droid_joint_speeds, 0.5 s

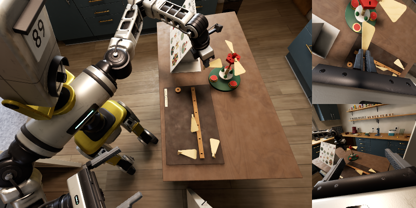R joints 37 32 -15 144 -102 60 -2, 332 -23 413, 32 94 -7, 94 -31 15, 110. L joints 77 118 -72 125 -93 79 65, 268 513 225, 24 17 -96, 82 -56 10, 7. Torso joints 477. Base. Camera 440 45 793, -37 27 -89, 78 61 -14

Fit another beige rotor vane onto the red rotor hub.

[0.00, 0.00, 0.00, 0.00, 0.00, 0.00, 0.00, 0.00, -0.14, -0.59, 0.59, -0.95, -0.32, 0.57, -0.20, 1.00, 0.000, 0.000, 0.000, 0.000]
